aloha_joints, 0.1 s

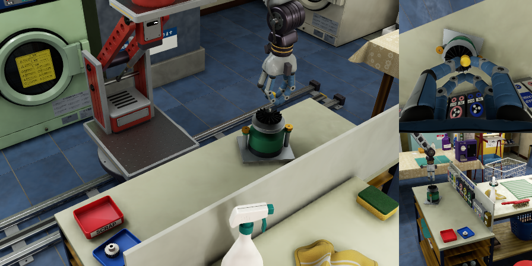R joints -5 54 93 0 33 -70, 781 53 198, 0 0 -100, 27 96 0, 11, tips 18 -13 146, 18 14 146, -18 4 145, -18 -5 145. Torso joints 565. Base. Camera 1536 -772 911, -64 46 -61, 58 81 0
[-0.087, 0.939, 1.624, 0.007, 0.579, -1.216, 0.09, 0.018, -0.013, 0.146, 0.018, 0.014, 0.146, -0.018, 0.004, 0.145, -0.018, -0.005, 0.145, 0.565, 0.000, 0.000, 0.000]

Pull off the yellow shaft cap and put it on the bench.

[-0.161, 0.929, 1.706, 0.009, 0.507, -1.144, 0.00, 0.018, 0.004, 0.138, 0.018, -0.012, 0.133, -0.018, -0.018, 0.132, -0.018, 0.017, 0.132, 0.565, 0.000, 0.000, 0.000]
